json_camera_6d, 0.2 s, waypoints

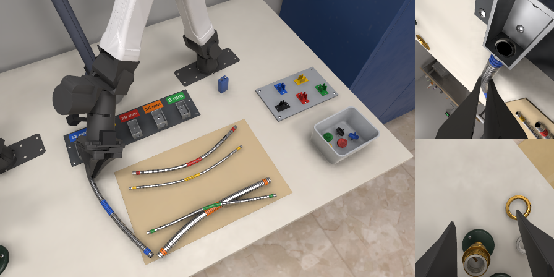R -384 222 466, 39 56 73, -8 81 -57, 75. L -270 80 664, -10 98 15, 75 -3 66, 10. Camera 637, -1 -51 -86
{"right": {"position": [-0.384, 0.222, 0.466], "rotation": [0.915, -0.167, -0.367, -0.081, 0.815, -0.574], "gripper": 0.075}, "left": {"position": [-0.270, 0.080, 0.664], "rotation": [-0.656, -0.174, 0.735, 0.749, -0.027, 0.662], "gripper": 0.010}}

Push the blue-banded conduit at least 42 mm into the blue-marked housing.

{"right": {"position": [-0.384, 0.222, 0.466], "rotation": [0.915, -0.167, -0.367, -0.081, 0.815, -0.574], "gripper": 0.075}, "left": {"position": [-0.273, 0.076, 0.668], "rotation": [-0.655, -0.175, 0.735, 0.749, -0.027, 0.662], "gripper": 0.000}}
